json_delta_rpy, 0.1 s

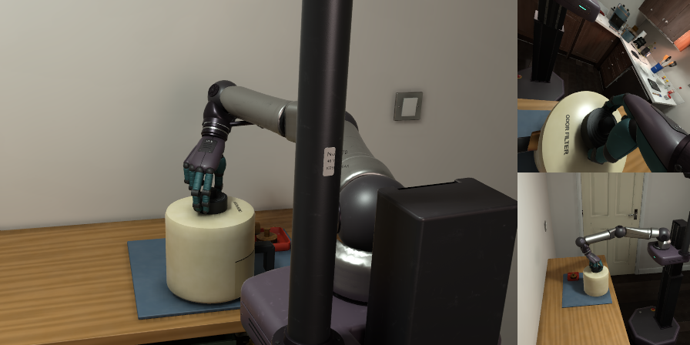R 635 69 220, 0 1 -100, -77 64 1, 73, tips 15 2 125, 23 90 125, 7 90 125, -10 40 66, -21 39 59. Base. Camera -693 472 778, 88 -34 -33, -35 -93 3

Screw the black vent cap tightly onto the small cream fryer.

{"arm": {"grip": 0.59, "thumb": {"thumb_x": 0.0, "thumb_y": 1.3, "thumb_z": 0.0}}}
